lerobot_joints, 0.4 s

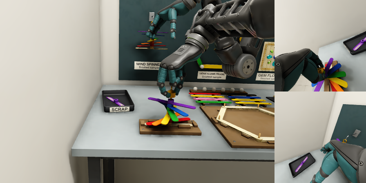R joints 11 -8 -19 136 -31 -110 53, 465 -158 268, 29 26 -92, 67 -74 0, 96, tips 15 -12 123, 21 106 124, 4 106 125, -13 107 122. L joints 66 31 -91 117 31 -101 110, 454 73 119, 0 -1 -100, -90 -43 1, 18, tips 15 -30 124, 23 -62 125, 6 -63 125, -10 -43 55. Torso joints 392. Camera 571 639 300, -3 -95 -31, -100 2 3
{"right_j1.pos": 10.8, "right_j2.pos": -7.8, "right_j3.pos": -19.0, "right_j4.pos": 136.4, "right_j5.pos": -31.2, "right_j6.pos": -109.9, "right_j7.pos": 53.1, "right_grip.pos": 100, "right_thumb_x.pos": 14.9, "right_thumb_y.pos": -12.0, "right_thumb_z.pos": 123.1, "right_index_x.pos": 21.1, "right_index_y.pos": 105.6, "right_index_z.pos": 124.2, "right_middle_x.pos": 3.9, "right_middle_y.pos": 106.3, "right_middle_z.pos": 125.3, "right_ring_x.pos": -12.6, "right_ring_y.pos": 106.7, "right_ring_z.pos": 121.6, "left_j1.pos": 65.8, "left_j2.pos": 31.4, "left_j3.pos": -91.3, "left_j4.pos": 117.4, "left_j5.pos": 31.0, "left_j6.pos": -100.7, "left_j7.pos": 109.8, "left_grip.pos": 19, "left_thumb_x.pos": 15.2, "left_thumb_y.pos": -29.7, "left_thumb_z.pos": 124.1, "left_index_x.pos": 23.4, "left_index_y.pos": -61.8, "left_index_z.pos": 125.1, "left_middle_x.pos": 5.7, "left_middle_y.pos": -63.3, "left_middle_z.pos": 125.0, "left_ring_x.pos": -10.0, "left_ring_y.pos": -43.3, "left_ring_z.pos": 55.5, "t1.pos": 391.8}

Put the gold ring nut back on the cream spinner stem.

{"right_j1.pos": 10.8, "right_j2.pos": -7.8, "right_j3.pos": -19.0, "right_j4.pos": 136.4, "right_j5.pos": -31.2, "right_j6.pos": -109.9, "right_j7.pos": 53.1, "right_grip.pos": 100, "right_thumb_x.pos": 14.9, "right_thumb_y.pos": -12.0, "right_thumb_z.pos": 123.1, "right_index_x.pos": 21.1, "right_index_y.pos": 105.6, "right_index_z.pos": 124.2, "right_middle_x.pos": 3.9, "right_middle_y.pos": 106.3, "right_middle_z.pos": 125.3, "right_ring_x.pos": -12.6, "right_ring_y.pos": 106.7, "right_ring_z.pos": 121.6, "left_j1.pos": 65.7, "left_j2.pos": 31.3, "left_j3.pos": -91.5, "left_j4.pos": 117.2, "left_j5.pos": 30.8, "left_j6.pos": -100.5, "left_j7.pos": 109.8, "left_grip.pos": 3, "left_thumb_x.pos": 15.3, "left_thumb_y.pos": -40.8, "left_thumb_z.pos": 121.1, "left_index_x.pos": 22.6, "left_index_y.pos": -55.2, "left_index_z.pos": 123.1, "left_middle_x.pos": 5.7, "left_middle_y.pos": -58.3, "left_middle_z.pos": 123.1, "left_ring_x.pos": -10.0, "left_ring_y.pos": -43.4, "left_ring_z.pos": 55.5, "t1.pos": 391.8}
